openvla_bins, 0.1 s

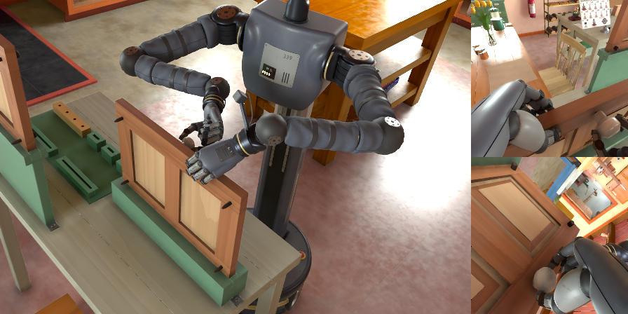R -121 -37 1298, -70 43 -57, 68 65 -34, 21, tips 14 22 124, 15 71 125, 6 45 63, -10 43 56, -22 42 51. L -92 17 1220, -44 29 85, 78 -34 52, 19, tips 15 -30 124, 21 -65 125, 4 -64 125, -13 -62 120, -28 -61 110. Base. Camera 1194, 10 -76 -65

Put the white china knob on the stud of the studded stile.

128 128 128 109 139 113 15 128 128 128 128 128 128 128 128 128 128 128 128 128 128 128 128 128 128 128 128 128 12 127 129 129 129 129 127 128 129 128 128 128 128 128 128 128 128 128 128
